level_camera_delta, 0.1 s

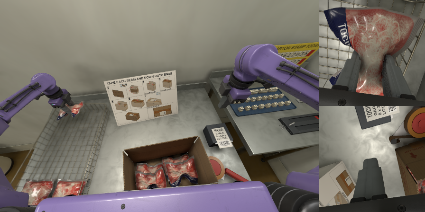R 263 405 298, 0 100 0, 7 0 -100, 0. L -525 593 408, 0 100 -1, -1 1 100, 35. Base. Head -4 54. Camera 732, 0 81 59, 100 0 0

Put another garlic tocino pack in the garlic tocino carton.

R501500499500500500500 L569467461496495499493 B500500500
